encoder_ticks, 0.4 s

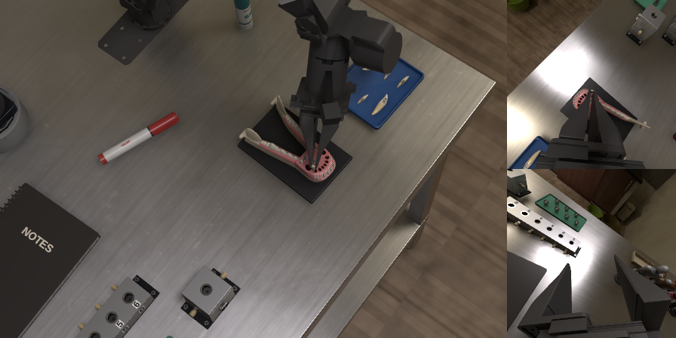R joints -46 -68 164 37 48 106, 275 -311 130, 86 8 -51, 41 -70 58, 75. L joints -9 16 116 36 53 114, 451 228 63, 27 -56 -78, -88 -47 3, 5. Camera 749 -150 1166, -30 26 -92, 78 62 -8
1530,1271,3914,2472,2592,3250,75,1943,2228,3365,2452,2655,3340,5

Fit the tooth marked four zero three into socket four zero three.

1530,1271,3914,2472,2592,3250,75,1936,2230,3365,2450,2655,3340,4
